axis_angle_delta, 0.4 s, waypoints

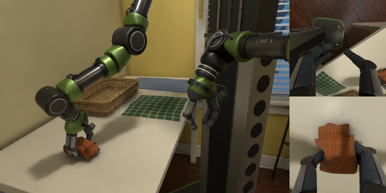R 498 -101 796, 0 0 -100, 77 64 0, 25, tips 0 -21 145, 12 21 146, -12 21 146. L 148 128 916, -2 -1 -100, 100 1 -2, 30, tips 0 24 145, 12 -23 147, -12 -23 147. Base. Camera 512 564 1220, -36 -87 -35, -91 41 -7

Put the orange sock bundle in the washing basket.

right position: 0.1 0.0 0.5; rotation: 0.62 -0.79 -0.01 1.5; gripper: 0.0; thumb: 0.0 1.0 -0.3; index: 0.0 -0.8 -0.2; middle: 0.0 -0.8 -0.2
left position: 0.0 0.0 0.0; gripper: 3.0; thumb: 0.0 0.0 0.0; index: 0.0 0.0 0.0; middle: 0.0 -0.1 0.0
base: 0.0 0.0 0.0
